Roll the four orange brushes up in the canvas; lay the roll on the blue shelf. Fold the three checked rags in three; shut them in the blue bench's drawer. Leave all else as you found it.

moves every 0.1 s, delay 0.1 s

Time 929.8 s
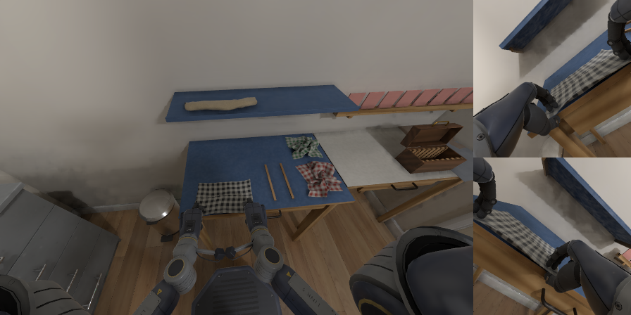C549 R510657317494584554488446583008t516537623i523559624m506561624r490540563l479539557e570619211 L461657312495584555505555417012t516465623i523438625m506437625r490460563l479461557e424616196 E494549

R501504494516500501500r500501498 L501503493515500502500t500497499i500504499m500504499r500499498
R501503494517500502500t500502500i500499500m500498500r500501498l501501498 L501503493517500502500t500496499m500504499r500499498l500499498
R500502494517499502500t500503499i500498500m500497499r500501498 L502502495517501501500t500496499i499504499m500504499r500499498l500499498
R500502496514499501500t501505499i500497500m500496499r500501498l500501498 L502502496515501501500t500495499i499504499m500504499r499499498l500499498
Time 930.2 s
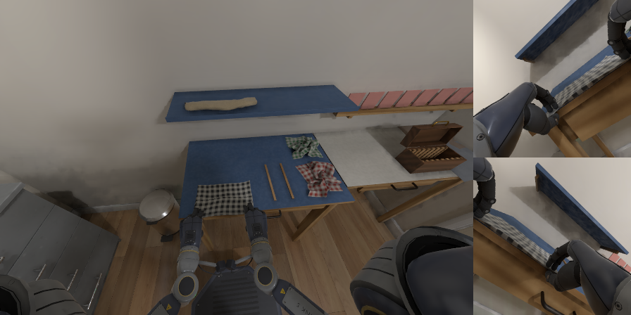C549 R510657315493571570490429570006t515539623i523559624m506560624r490541560l478540555e575619213 L461658311493571570503571429007t516462622i523440625m506439624r490459560l479460555e419615198 E494549

R500503497513500501500t501505498i500496499m500496499r500501498 L501503497513500501500t501495499i500504499m500504499r499499498l500500498
R500504498514501502500t500506498r500501498l500501498 L500504498514500502500r500499498l500500498
R500504498512500502500t500504499r500501498 L500503498513500502500t500496499i500504499r500499498
R500502499506500501500t500503499 L501502499m499504499r500499498l500499499
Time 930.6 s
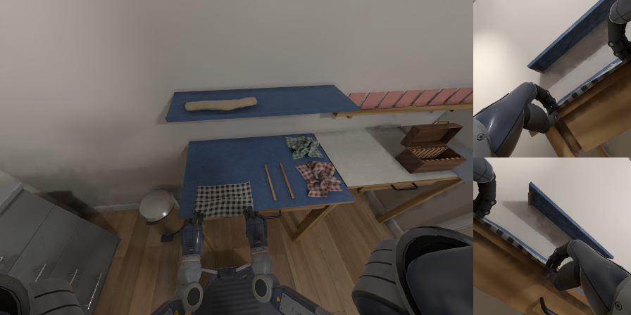C549 R510658314491551586492414550001t516541622i523558624m507557624r490542558l478541552e577622221 L462658310492551586501586449001t516458622i524442624m507442624r490458558l478459552e417619205 E494549

Rt500502500i500498500r500501499l500500499 Lt500497499
R500501500500500499500t500501500m499498500 L501501500500500500500t500498499m500503499
Rt499500500m499499500 Lt500499500i499503500
R500500500500500500500t500499500i500499500r500499501l501500501 L500501500t500500501i499502500m500502500
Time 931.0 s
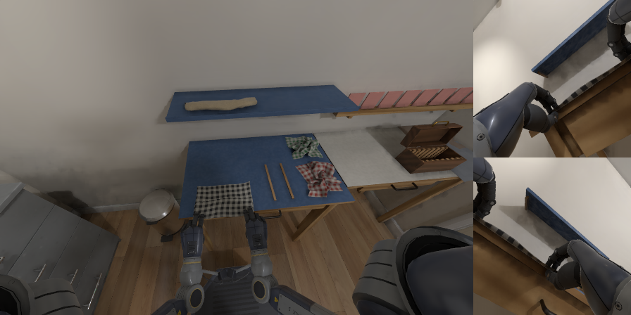C549 R510658314491548587492412547002t516541623i524557625m506557625r490543556l478542551e576622221 L462658310492547588501588453001t516458622i524442624m506442624r490457556l478458551e417619206 E494549

Rt500502499i499498499m500498499r500499502l501499502 L500501500500500500500t500497499i499504499m500503499
R500500499502500500500t500507498i499495499m500495499 L500500499502500500500t501493497i499506498m499506498
R500499498504500501500t501510497i499494498m500494498r499500500l500500501 L501500499504500500500t501492497
R500499498505500501500r499500498l500501499 L501499499504500501500
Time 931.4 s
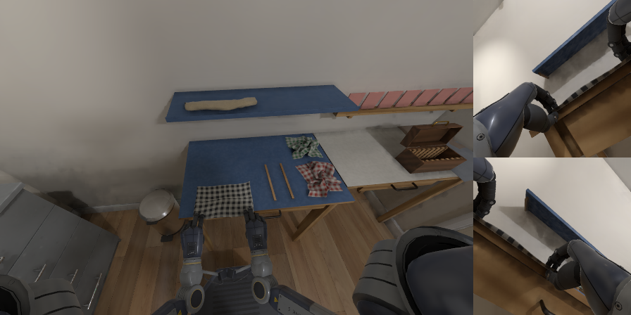C549 R510658314490545589492411544000t516542623i523557625m506556625r490542558l479541553e576622222 L462658309492544589501590456000t516458622i523443625m506443624r490457556l478458551e417620207 E494549

R500499499504500500500t501509497i499494498r500501498 L500499498503500501500
R501500499502500500500m500494498 L500499498502500500500
Rl500500499 Lm500505498
R500500500i499493498r500500499 L500500500
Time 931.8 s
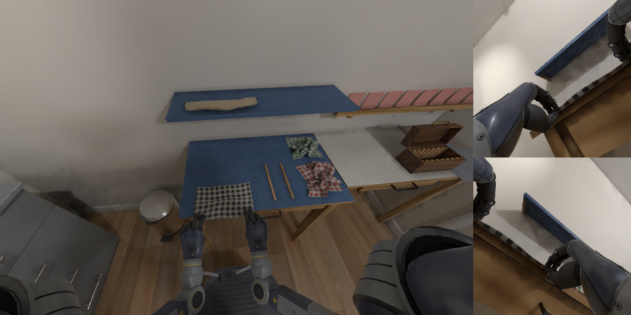C549 R510657314490541590493409541000t516542623i523557625m506556625r490543557l478542552e576623223 L462658309492541591500591458000t515458622i523443625m506444624r490457556l478458551e417620207 E494549

Rt501509497m499494497
Li500506498
hold
Rt501510496
R501499500 L500499500
R501497500499500500500 L500497500499500500500
R501495500498500500500 L500495500498500500500
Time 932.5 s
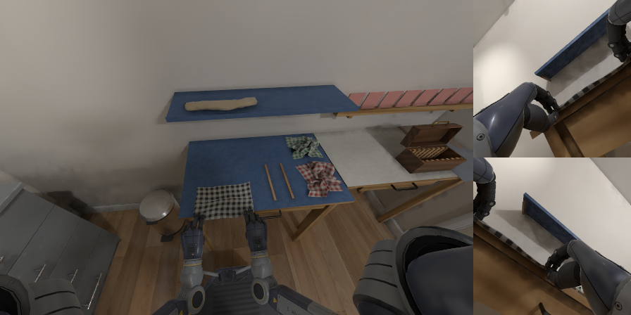C549 R510657314490541590493409541000t516542623i524556625m506555625r490543556l478542551e576623223 L462657309492541591500591458000t516458622i524444625m506444625r490457556l478458551e417620207 E494549

R501492500497500499500 L500492500497500500500m500505498
R501490500495500499500 L499490500495500500500
R501488501494501500500 L499489501494500499500e500493488
R500487502492500500500 L500487502492500499500
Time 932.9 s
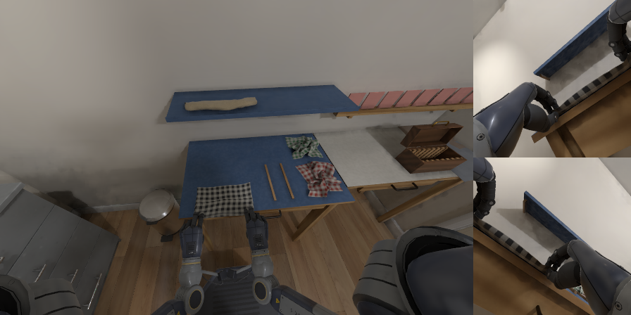C549 R510654314491546588492411546000t516542623i524556625m506555625r490543556l478542551e578621220 L462654309492546588500589454000t516458622i524444625m506444624r490457556l478458551e416618205 E494549

R500486503490500499500 L500486503490500499500
R501486505488500498500e495492482 L499486505488500499500
R500486507486500498500 L498486507486499499500
R499487508485500499500 L499486508485500498500
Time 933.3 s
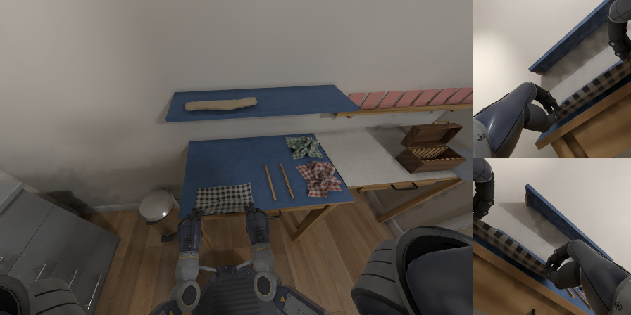C549 R510648316492562578490422561000t516542623i524556625m506555625r490543556l478542551e576617212 L462649311492562578502579438000t516458622i524444625m506444624r490457556l478458551e419614197 E494549

R499488508485500499500 L499488508485500498500
R499489509486500499500 L499489509486500499500t500491497
R500488510487500499500 L498488511487500499500
R500489511487500498500 L498489511487500498500m500505498
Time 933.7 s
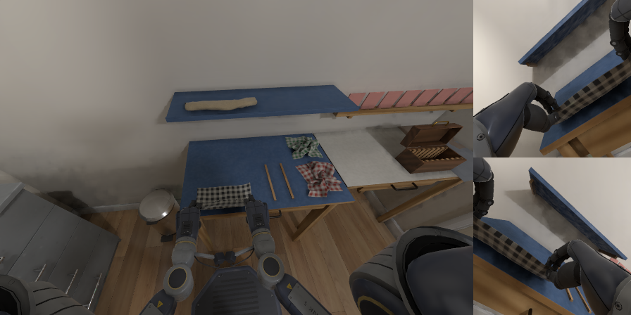C549 R510644319493578562490437577000t516542623i524556625m506555624r490543556l478542551e566618208 L461644315494578562504563422000t516458623i524444625m506444624r490457556l478458551e430615193 E494549

R499491512486500498500 L499491512486500498500i498506498
R498494512485499498500 L499494512485500499500
R498495513484499498500 L499495512484501499500
R499495513484500498500 L499495513484501499500
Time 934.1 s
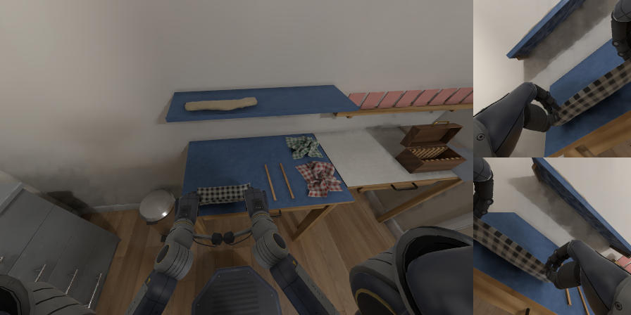C549 R509640324495590544488456589000t516542623i524556625m506554624r490543556l478542551e561626220 L461641319496590544506545411000t516458623i523444625m507445625r490457556l478458551e431624206 E494549

R499495513484500499500 L500495513484500499500
R498496513484499499500 L499496513484500498500
R498497514484499498500 L499497514484500498500
R499498514485500498500 L499498514484500499500
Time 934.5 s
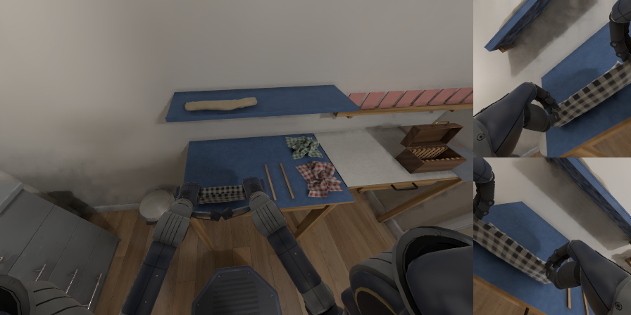C549 R508639329497598521487479597000t516542623i524556625m506554624r490543556l478542551e553632241 L460639325499598521506521402000t516459623i523444625m507445625r490457556l478458551e440632226 E494549

R499499514485500498500 L499500514485500499500
R499501513485500498500 L498501514485500498500
R499502513485500499500 L498502513485500498500
R498503514485500499500 L498502513486500499500
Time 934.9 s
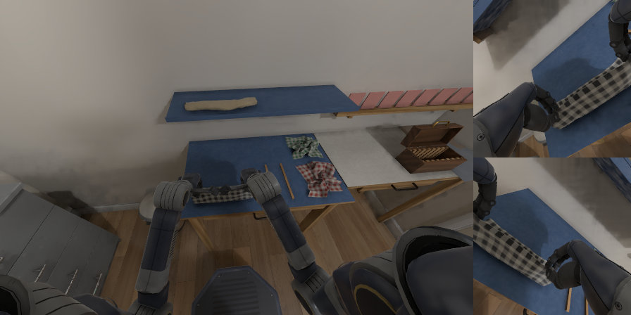C549 R508639334500600500487500599000t516542623i524556625m506554624r490543556l478542551e549633256 L460639330501600500506500400000t516459623i523444625m507445624r490457556l478458551e446633241 E494549

R499503514486500498500 L498503513486500499500
R499504513487500498500 L499505513487500499500
R499506511488500499500 L499506512488500499500
R499507509490500499500 L499506509490500499500
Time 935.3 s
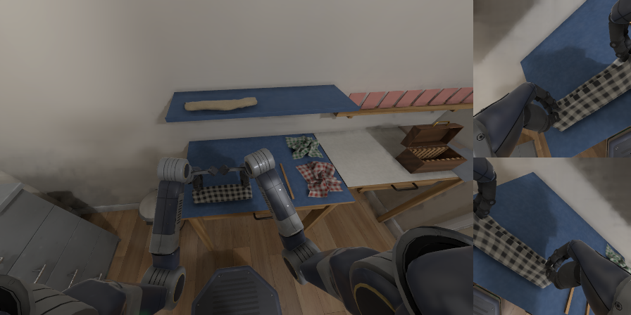C549 R507641340502597476487524596000t516543623i524556625m506554624r490543556l478542551e544628274 L459642335503597476506476403000t516459623i523444625m507445624r490457556l478458551e451629261 E494549

R499506508492500499500 L499506507492500499500
R499505506494500500500 L499505505494500499500
R500504504496500500500 L499504504495500500500
R500502502497500500500 L500503503497500500500i499506498
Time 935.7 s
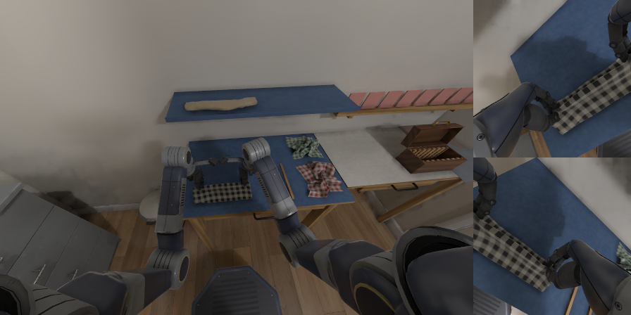C549 R507644343503593464487536592000t516543623i524556625m506554624r490543556l478542551e543626279 L459644338504593464505464407000t516459623i523444625m507445624r490457556l478458551e452627267 E494549

R500501501 L500501501499500500500
L500500500
L500500499500500500500m499505498
hold
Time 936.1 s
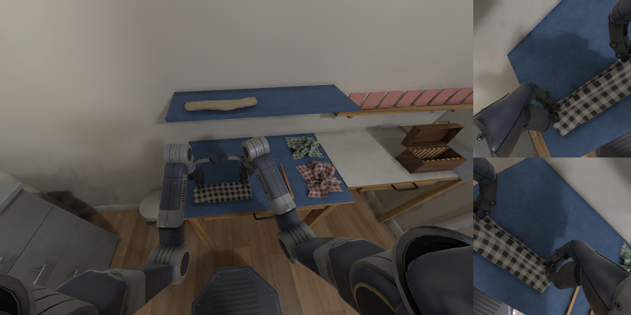C549 R507644344503593462487538592000t516543623i524556625m506554624r490543556l478542551e542625280 L459645339504593462505462408000t516459623i523444625m506445624r490457556l478458551e452626268 E494549

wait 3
L500499499
R500500499499500499500
hold
R500499499500500500500 L500499499
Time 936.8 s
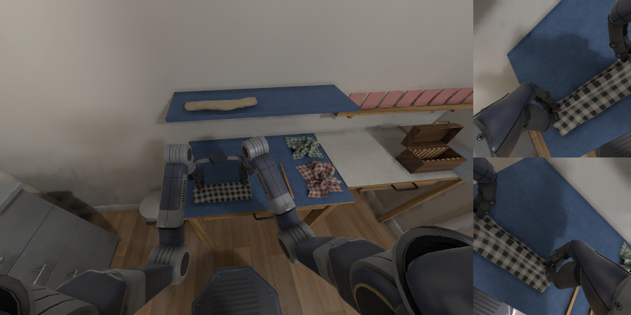C549 R507645344504592461487539591000t516543623i524556625m506554624r490543556l478542551e542625281 L459645339504593462505462408000t516459623i523444625m506446624r490457556l478458551e452626268 E494549

hold
R501500499
R501502501 L500502500
R501505502 L500505502
R500507503 L500508503
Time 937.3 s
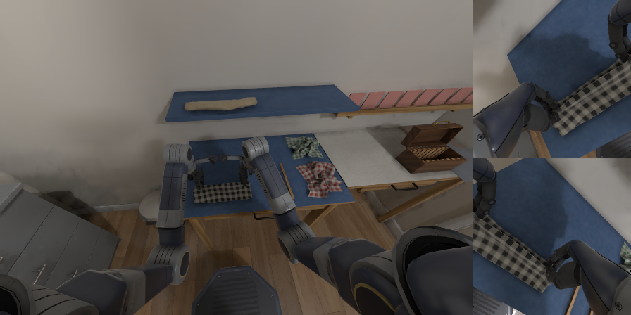C549 R507645344503592462487539591000t516543623i524556625m506554624r490543556l478542551e542625281 L459646339504593462505462408000t516459623i523444625m506446624r490457556l478458551e452626268 E494549

R500509503 L501509503
R500510502501500500500 L500509501
R500509501 L500509501501500500500
R500508499501500500500 L500508500
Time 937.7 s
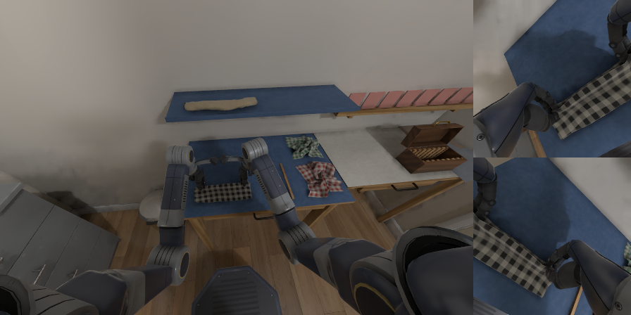C549 R507649346503592462487538592000t516543623i524556625m506554624r490543556l478542551e543626280 L459649341504592462505462408000t516459623i523444625m506446624r490457556l478458551e452627267 E494549

R500506499 L500506499501500500500
R501503499501500500500
L500500500501500500500
Lt500490496
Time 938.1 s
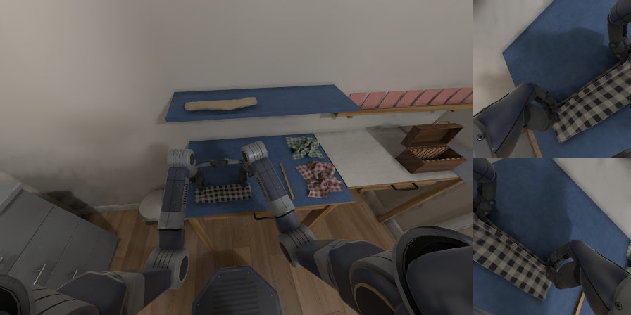C549 R507652346504593463487537592000t516543623i524556625m506554624r490543556l478542551e543626278 L459652341504593463505463407000t516459623i523444625m506446624r490457556l478458551e452627266 E494549

L500500499
hold
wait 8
R499500500507500501500t500507497i499495498m500497498 L500499500507500501500t500492497i499505498m500503498
R499500501514501502500t499498500i499502499m500503500r500500503l500500502 L500500501513500502500t500501500i500498500m500496500r500501502l500501501
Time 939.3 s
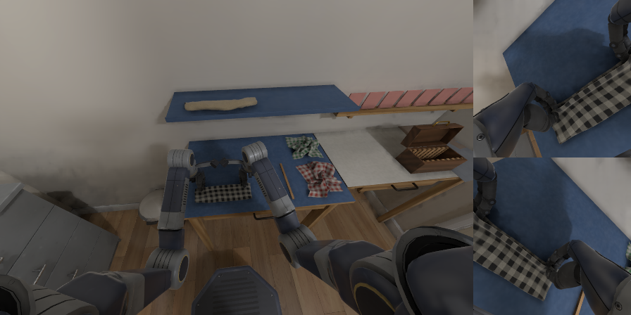C549 R507652346503594465487535593000t516543623i524556625m506554624r490543556l478542551e544627276 L459652341504594465505465406000t516459623i523444625m506446624r490457556l478458551e452628263 E494549

R500499501516501502500t499487501i500510500m500512501r500496505l501497505 L501499501515500502500t499512501i500490500m501488500r500502507l501502504
R500499501516500501500t499482502i500513500m500514501r500497508l501498507 L501499501516500501500t499517502i500487501m501486501r500502508l501502505
R500500503516500501500r500499506 L500500503516500501500
R499500504515500502500l500500503 L499500504516500502500r500501503
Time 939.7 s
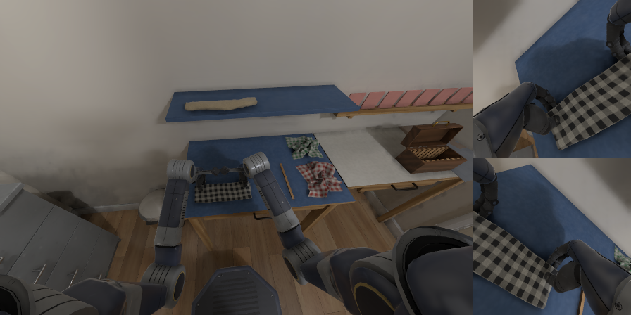C549 R507652348501599488487512598022t515529624i524566625m506566625r490540563l479539557e546631266 L459652343502599488506488401023t515471624i523434625m507433625r490459563l479460555e449631252 E494549

R499499504514500502500r500500502l500500502 L500499504515500502500r500500502l500500502
R500499504514500501500 L500499504514500501500
R500499503512500501500 L500499503512500501500r500500501l500500502
R499500501509500501500 L500499502509500501500
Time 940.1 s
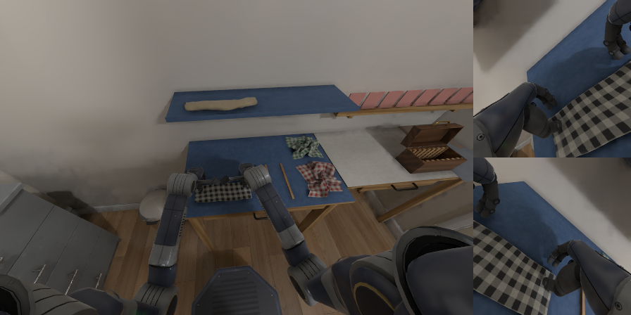C549 R507652351499600508487492599030t515524624i524569625m506569625r490540565l479539559e548632259 L459652346500600508506508400030t515476625i523431626m507431625r490460566l478460557e447633245 E494549

R499500500505500501500 L500499501505500500500l500500501
hold
R501499500
Ll501501501
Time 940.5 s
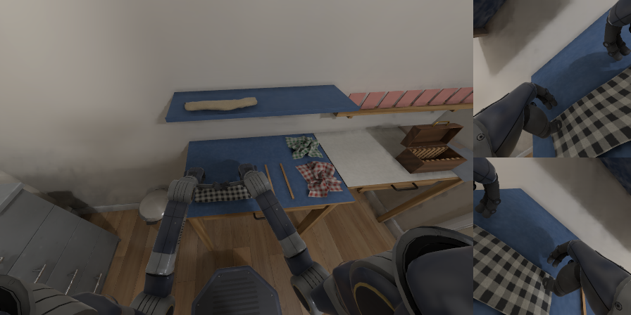C549 R506652352498599516487484598030t515524624i524569625m506569625r490540566l479539560e549633255 L459652347499599516506516402030t515476625i523431626m507431625r490460566l478460559e446633241 E494549

R500499499501500500500
R500501498 L500501498501500500500
R500503498502500500500 L500503498502500500500
R500504499 L500504499
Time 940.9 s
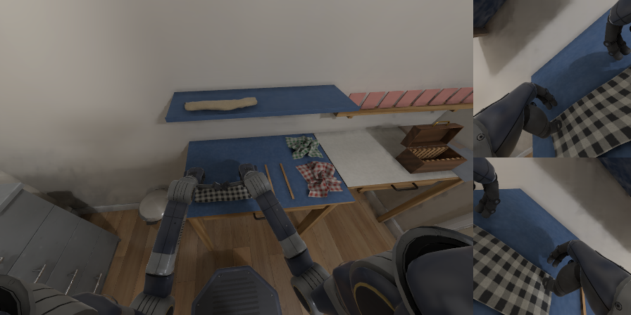C549 R506652352498599517487483598030t515524624i524569625m506569625r490540566l479539560e549633254 L459652347499599517506517402030t515476625i523431626m507431625r490460566l479461560e446633240 E494549

R500504499 L500504499
hold
hold
hold
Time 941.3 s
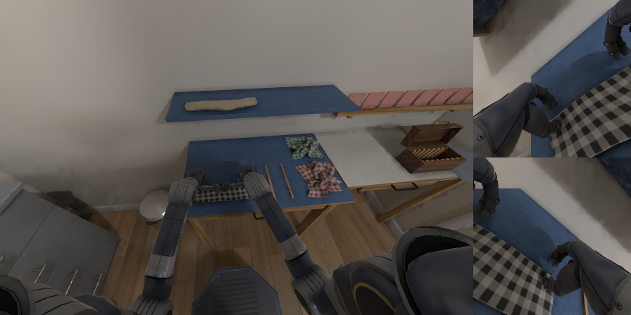C549 R506653352498598518487482597029t515525624i524569625m506569625r490540566l479539560e549633253 L459653347499598518506518402029t515475625i523431626m507431625r490460566l479461560e445633240 E494549

R500501501 L500501501t500501500
R500500503 L500501503
R500500507 L499501507t500501499
R499500510 L498501510
R499500512 L498501512
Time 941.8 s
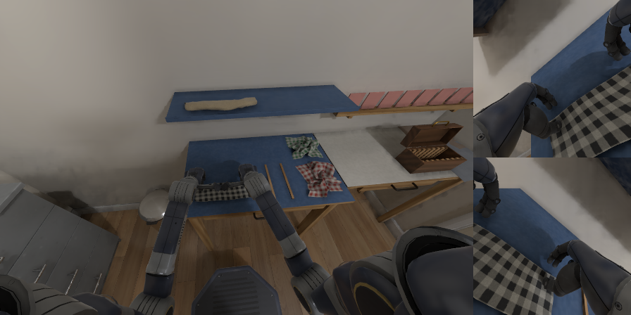C549 R506653354498598518487482598030t515524624i524569625m506569625r490540566l479539560e549633256 L458653350499598518506518402030t515476624i523431626m507431625r490460566l479461560e446633243 E494549

R499500512 L499501512
R499500512 L499500512t501499500
R499500512 L499500513
R499500512 L498500512t501499501
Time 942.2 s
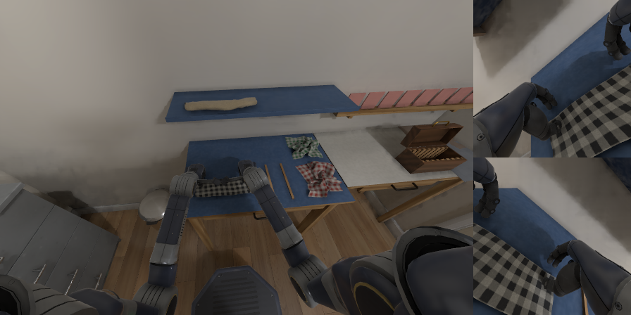C549 R506653360498598518487482598030t515524624i524569625m506569625r490540566l479539560e548632261 L458653355499598518506518402030t515476624i523431626m507431625r490460566l479461560e448632248 E494549

R499500511 L498501510t500499501
R499500507 L499501507
R499500504 L500501504
hold
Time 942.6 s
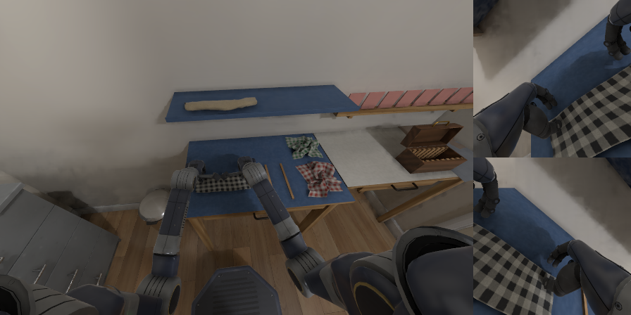C549 R505653364498598518487482598030t515524624i524569625m506569625r490540566l479539560e547631264 L457653359499598518506518402029t515475625i523431626m507431625r490460566l479461560e449632251 E494549

hold
hold
R500501500 L499501500
R500501502 L499501502
R499500505 L499501505
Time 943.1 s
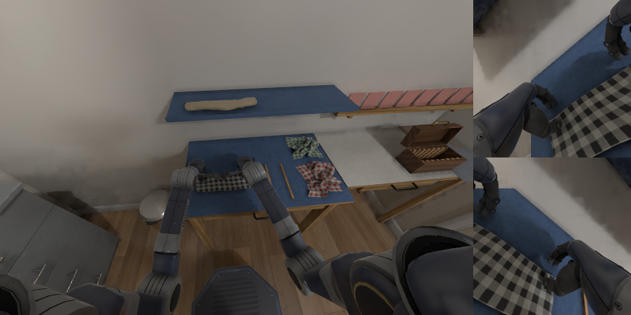C549 R505653365498598518487482597030t515524624i524569625m506569625r490540566l479539560e547631265 L457653360499598518506518402029t515475625i523431626m507431625r490460566l479461560e449632252 E494549

R499500508 L499501507t500501500
R499500511 L499501510501500501500
R499500513 L499501513
R499500515501500500500 L499501515501500500500
